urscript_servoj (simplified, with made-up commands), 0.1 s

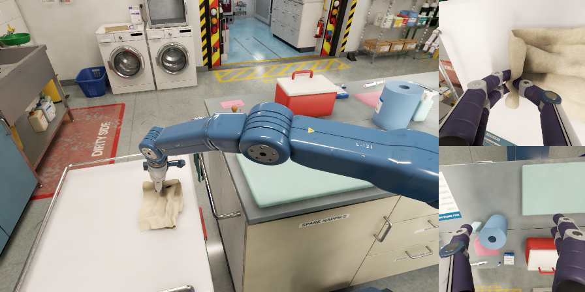R joints 162 0 76 0 -84 -90, 547 -225 422, 0 0 -100, 0 100 0, 126, tips 0 -75 146, 12 74 147, -12 74 147. L joints 115 61 40 -9 -46 -59, 517 768 68, 35 12 -93, -94 6 -35, 0, tips 0 9 145, 12 -5 147, -12 -4 148. Torso joints 783. Camera -136 678 676, 79 -15 -59, -21 -98 -3
right: servoj([2.8255, 0.0002, 1.3342, 0.0002, -1.4747, -1.5708])
right: rq_move(0)
right: set_thumb([0.000, -0.075, 0.146])
right: set_index([0.012, 0.074, 0.147])
right: set_middle([-0.012, 0.074, 0.147])
left: servoj([2.0095, 1.0732, 0.6926, -0.1513, -0.8039, -1.0373])
left: rq_move(255)
left: set_thumb([0.000, 0.009, 0.145])
left: set_index([0.012, -0.005, 0.147])
left: set_middle([-0.012, -0.004, 0.148])
set_torso([0.783])

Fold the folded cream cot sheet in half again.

right: servoj([2.8255, 0.0011, 1.3341, -0.0007, -1.4752, -1.5710])
left: servoj([1.9887, 1.0730, 0.7016, -0.0714, -0.7556, -1.0901])
left: rq_move(254)
left: set_thumb([0.000, -0.017, 0.131])
left: set_index([0.012, 0.015, 0.136])
left: set_middle([-0.012, 0.019, 0.136])
